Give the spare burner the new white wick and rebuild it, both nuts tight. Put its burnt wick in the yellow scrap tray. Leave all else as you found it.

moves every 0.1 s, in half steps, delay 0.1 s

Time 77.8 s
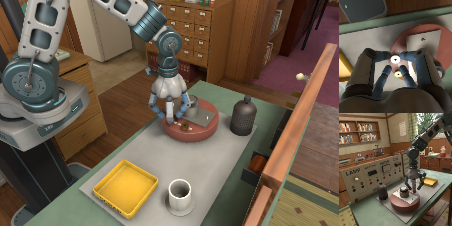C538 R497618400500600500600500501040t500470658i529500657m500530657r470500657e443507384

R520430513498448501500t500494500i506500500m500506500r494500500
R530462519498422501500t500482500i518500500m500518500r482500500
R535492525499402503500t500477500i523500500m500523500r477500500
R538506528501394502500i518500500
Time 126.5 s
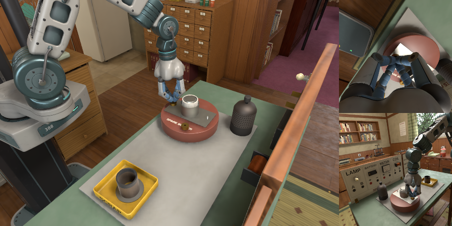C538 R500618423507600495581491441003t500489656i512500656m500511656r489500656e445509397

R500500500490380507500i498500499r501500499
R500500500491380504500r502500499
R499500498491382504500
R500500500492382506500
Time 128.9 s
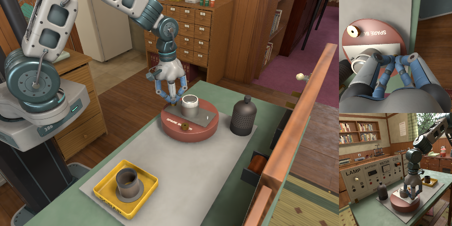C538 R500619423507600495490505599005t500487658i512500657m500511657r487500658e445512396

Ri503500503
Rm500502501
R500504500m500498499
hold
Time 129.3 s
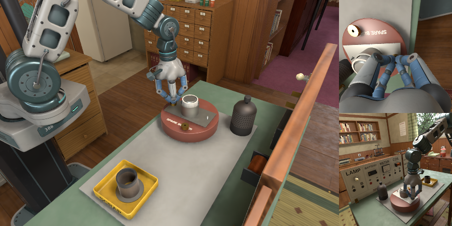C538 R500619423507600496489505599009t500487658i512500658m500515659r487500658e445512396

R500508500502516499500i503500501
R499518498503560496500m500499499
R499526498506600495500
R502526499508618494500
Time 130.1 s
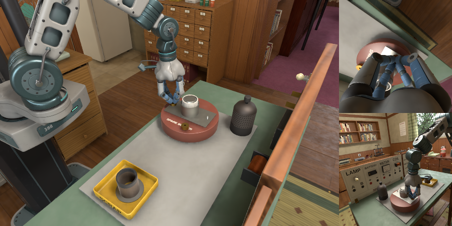C538 R500619423507600495581497559007t500487657i511500657m500514658r487500658e446511397

R502526499510620493500i506500503
R502526499509622496500i506500503
R502526499509622496500e509508504
R502526499508622494500i506500503
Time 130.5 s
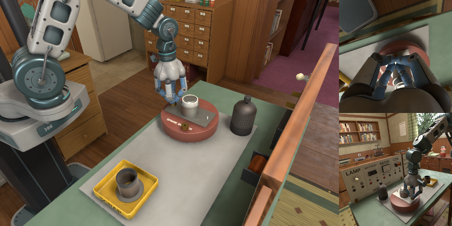C538 R499619423507600495597492475006t500488657i512500657m500514658r487500658e446510398

R501526497508622494500i506500503
R501526497508622494500t500498502i502500501
R501526497508620494500i497500499
R501526497508622494500i496500498
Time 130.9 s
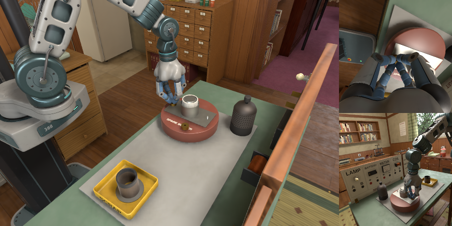C538 R500619423507600495541493409006t500488657i517500660m500513658r487500657e446509399

R501526497508622494500
R501526497508622494500
R501526497506606495500t500498501r499500501
R501526497503562496500
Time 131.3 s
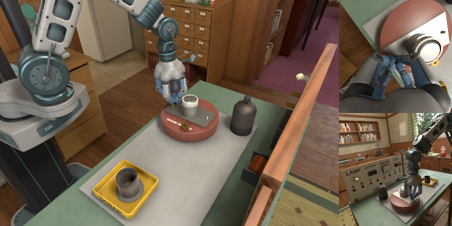C538 R500619423507600496456500410006t500488658i514500658m500513657r488500657e446508400

R501526497500524500500t500498501
R501526497498506501500
Rt500497501r498500502
R501520497
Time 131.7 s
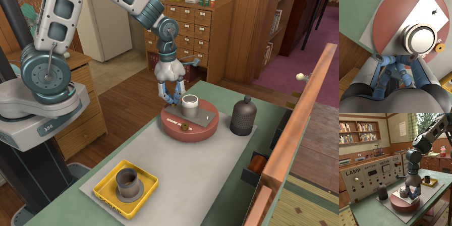C538 R500619423507600496433502425006t500488658i514500658m500513657r488500656e446508401

R501506497
R501496497498488501500
R499494498495444503500t500501499r498500502
R499496498493402504500t500502499
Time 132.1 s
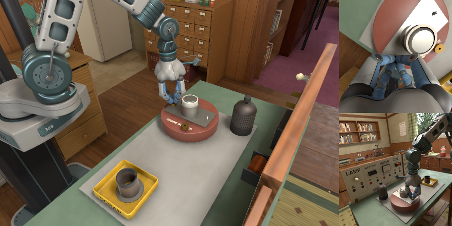C538 R500619423507600495436501423009t500485658i513500658m500513658r487500658e446508400

R500500500491384504500r501500500
R500500500491382504500r501500499e499508489
R500500500492382506500
R499500498492382506500
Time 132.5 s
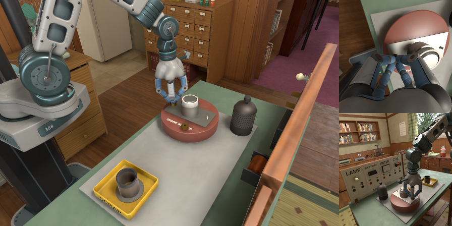C538 R500618423507600495510494401007t500487657i513500658m500513658r487500658e445509399

R501502502492382506500
R501502502491382504500
R500500500491380504500
R499500498490380507500
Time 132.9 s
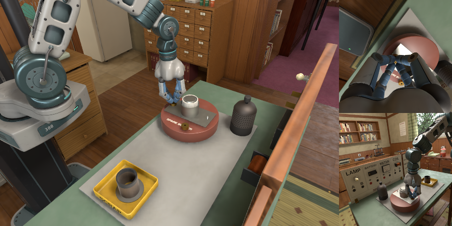C538 R500618423507600495583491445007t500487657i513500658m500513658r487500658e445509398

R499500498490382507500
R500502500492382506500
R500500500491382504500
R500500500491382504500
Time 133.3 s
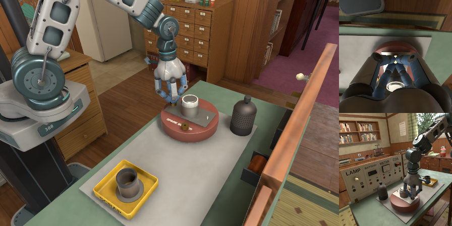C538 R500618423507600495595495530007t500487657i513500658m500513658r487500658e445510397

R500500500489382505500
R500500500490382507500
R500500500490382507500
R500502500492382506500
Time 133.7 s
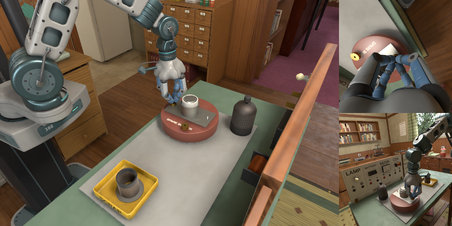C538 R500618423507600495538502592007t500487657i513500658m500513658r487500658e445510397

R500500500491382504500
R500500500491382504500
R498500501491382504500
R498504501492396506500e500510496
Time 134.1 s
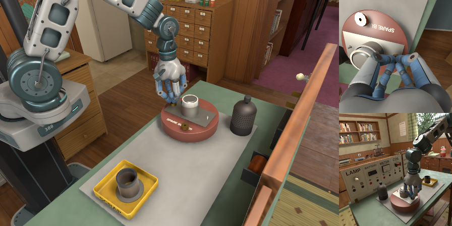C538 R500618423507600495453508588007t500487657i513500658m500513658r487500658e445511396

R500516500495440503500
R501524497500494500500
R499520498504556498500
R499520498507600496500i498500499
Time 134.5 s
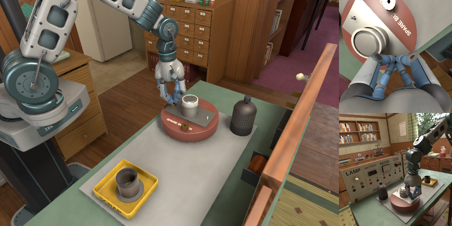C538 R500619423508600495419509558007t500487657i514500658m500513657r488500657e445512396

R499520498509618496500
R499520498509622496500m500499500
R499520498509622496500
R499520498509620496500m500499500
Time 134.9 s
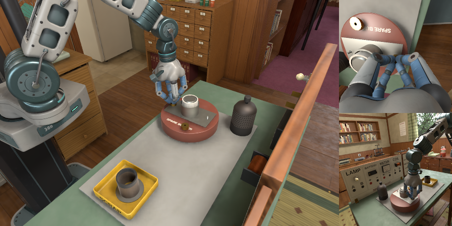C538 R500619423508600495485506599007t500487657i514500657m500513657r487500657e445512396

R499520498509620496500i497500500
R499520498511622495500
R499520498511622495500t500500501
R499522498511622495500i497500499
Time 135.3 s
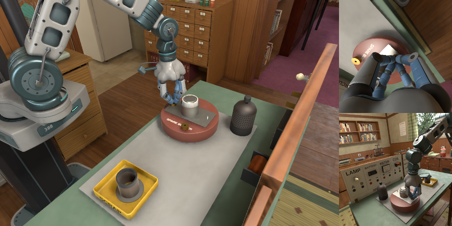C538 R500619423508600495567499575007t500487657i514500658m500513658r487500658e446511397

R500522500511620495500
R500522500511620495500t500499502e508508503
R502522499508622494500e506508504
R502522499508622494500i498500499
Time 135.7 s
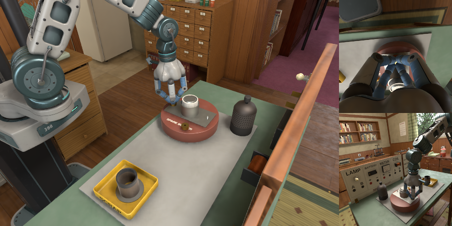C538 R499619423507600495600493496005t500489656i513500658m500513658r487500658e446510398

R504520498508622494500t500496503i499500499
R504520496508622494500
R504520496508622494500t500494504
R503520496508622494500
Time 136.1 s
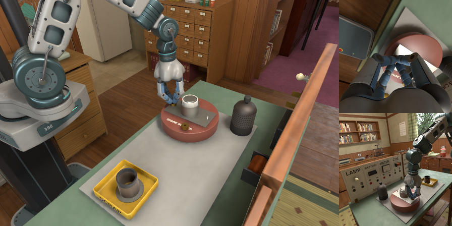C538 R499619423507600495560492420003t500491656i513500658m500513658r486500658e446510398

R502522495508622494500t500493504
R500522496508622494500t500492504i499500500
R500522496506622495500
R498522496507606496500t500492504
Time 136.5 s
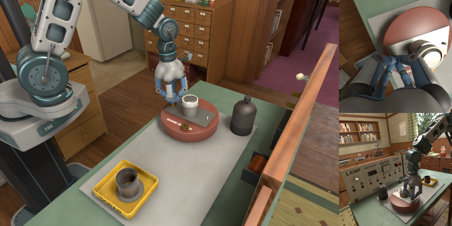C538 R500619423508600496476498403003t500490657i514500658m500512657r486500658e446509399

R498522496504564498500m500502501
Rt500492503
hold
Rt500491503r501500499
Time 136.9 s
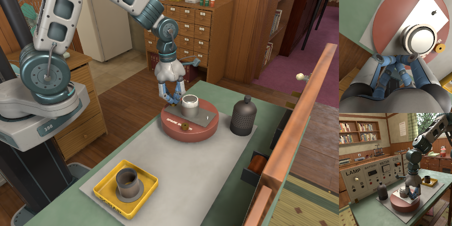C538 R500619423508600496433502426003t500489657i514500658m500511656r486500658e446508400

R499518498m500503502
R499506498t500491504m500504503r502500500
R499496498496488502500
R500494500495444503500m500505503r501500500
R499496498493402504500t500504498
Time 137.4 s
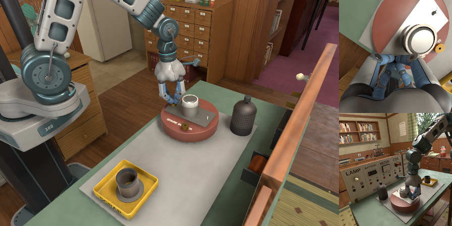C538 R500619423507600495436501424012t500481660i514500658m500512657r487500658e446508400

R499500498492384506500t500507497m500500499
R500500500490380507500m500498499
R500500500489380505500m500498499
R500500500491382504500e497508490
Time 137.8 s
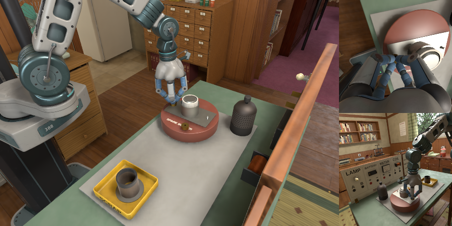C538 R500619423507600495509494401009t500486658i513500658m500514658r488500657e446508399

R500500500492382506500
R500500500492382506500
R501502502492380506500
R500502500490382507500
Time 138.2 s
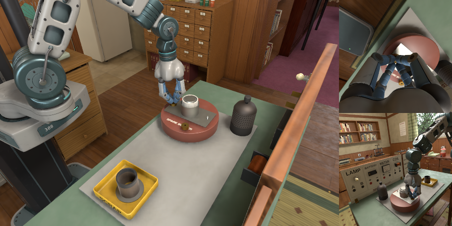C538 R500619423507600495583491444008t500486658i513500658m500514658r487500658e445510398

R499500498490382507500
R500500500491380504500
R500500500491380504500
R500500500490382507500
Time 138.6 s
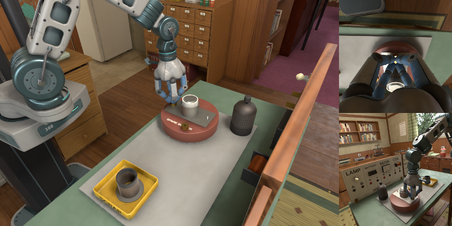C538 R500619423507600495595494530008t500486658i513500658m500514658r487500658e445510397

R500500500490382507500
R500502500492382506500
R500500500492382506500
R500500500491380504500
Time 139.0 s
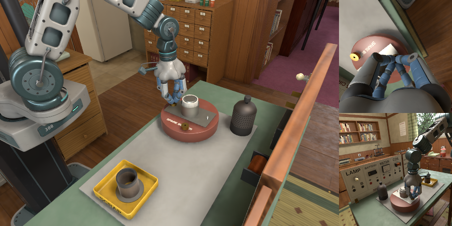C538 R500619422507600495538502592008t500486658i513500658m500513658r487500658e445511397

R500500500491380504500
R500500500491382504500
R500500500489382505500
R500504500491396504500
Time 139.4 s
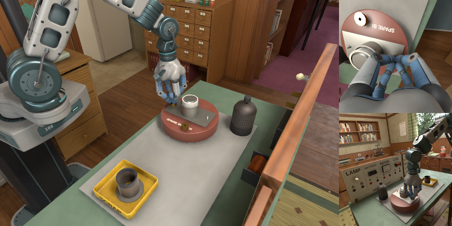C538 R500619423507600495453508588008t500486658i513500658m500513658r487500658e445511396

R500516500495440503500e504512500
R499524498500494500500
R500522500505556497500
R502522499507600496500i501500501
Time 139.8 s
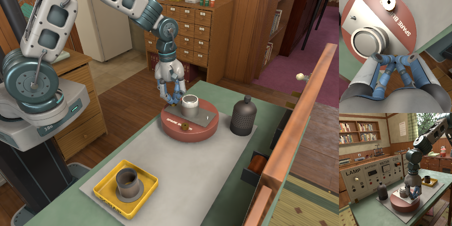C538 R500619423508600495419509558008t500487658i512500657m500513658r487500658e445512396

R502522499509618496500
R502522499511622495500i502500502
R502522499510622493500m500499499
R502522499508622494500i503500503
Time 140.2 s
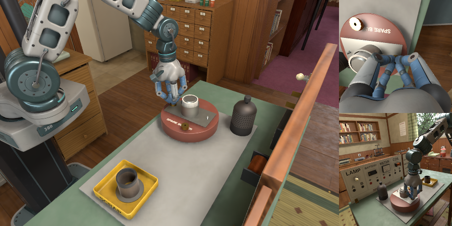C538 R499620423507600495484506599007t500487658i511500656m500513658r486500658e446512396

R504522498509622496500r502500499
R504522498509622496500i504500504
R503522496509622496500i505500504
R503522496508622494500r503500499e506508504
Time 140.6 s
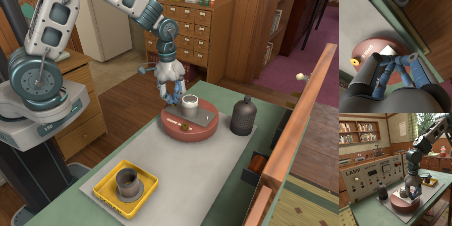C538 R499620423507600496566498575008t500487658i510500656m500513657r486500658e446511397

R502522495508622494500i506500504
R500522496509622496500i507500504
R500522496509622496500i507500504r503500499
R498522496509620496500t500501499i507500504m500499500
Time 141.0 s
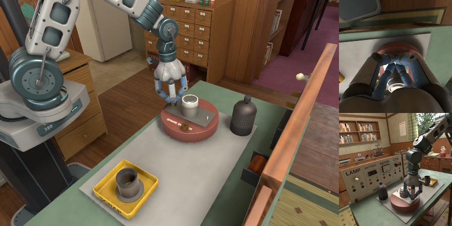C538 R500620423508600495600492496008t500487658i511500656m500513657r487500657e446511398

R498524496509620496500i507500504
R499522498509622496500t500501500i501500501
R500522500508622494500r501500501
R500522500508620494500i499500499r500500502
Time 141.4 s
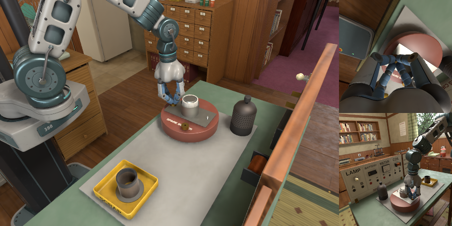C538 R500620422507600495560492420007t500487657i515500659m500513658r489500656e446510399

R500522500508620494500
R502522499508622494500t500501500i498500499r499500503
R504522498508622494500t500501500i498500499r498500503e507506505
R504522498508608494500r497500504
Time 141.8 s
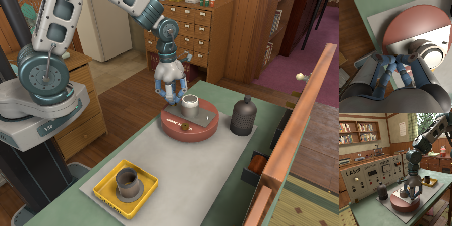C538 R499620423507600495477497403007t500487657i515500659m500513658r491500655e447509400

R503520496503564496500i497500498r496500504
Rr495500504
Rt500500499i496500498r493500505
Ri495500498
